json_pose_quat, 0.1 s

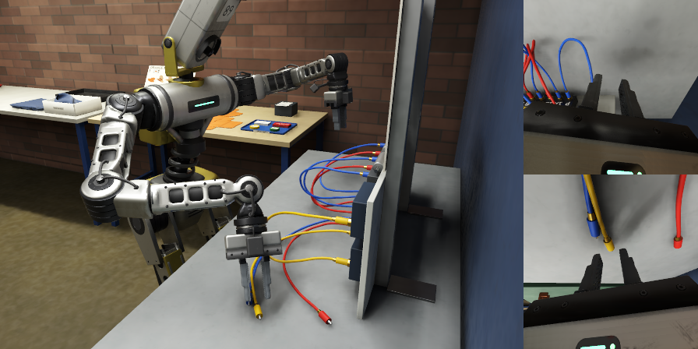R 545 -271 45, 38 -32 -87, 64 77 0, 28. L 312 430 207, 14 0 -99, -1 100 -1, 29. Base. Camera 993 -767 569, -61 70 -37, 76 65 -1
{"right": {"position": [0.545, -0.271, 0.045], "rotation": [0.242, 0.329, 0.908, -0.088], "gripper": 0.028}, "left": {"position": [0.312, 0.430, 0.207], "rotation": [0.068, -0.003, 0.998, -0.003], "gripper": 0.029}, "base": [0.000, 0.000, 0.000]}

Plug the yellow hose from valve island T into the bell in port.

{"right": {"position": [0.545, -0.271, 0.042], "rotation": [0.235, 0.328, 0.911, -0.084]}, "left": {"rotation": [0.069, -0.002, 0.998, -0.003]}}
